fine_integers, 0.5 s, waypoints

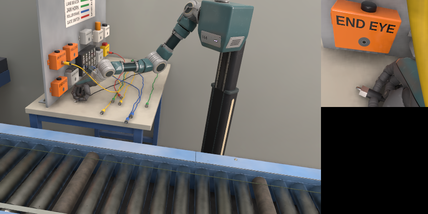R 660 -295 849, 35 21 -91, 48 -88 -1, 2, tips 18 34 106, 18 57 108, 6 44 67, -9 40 60, -21 39 54. Base. Camera 1139 989 1486, -56 -71 -43, -81 58 9
66030,-29544,84876,-28731,-7312,-6095,166,1760,3386,10587,1833,5742,10809,617,4362,6733,-948,4023,6020,-2099,3937,5441,0,0,0

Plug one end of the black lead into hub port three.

60300,-34606,87721,-28896,-7093,-6119,0,2177,6432,8370,2540,2922,8398,619,4464,6337,-962,4195,5621,-2111,4066,5170,10,-10,1
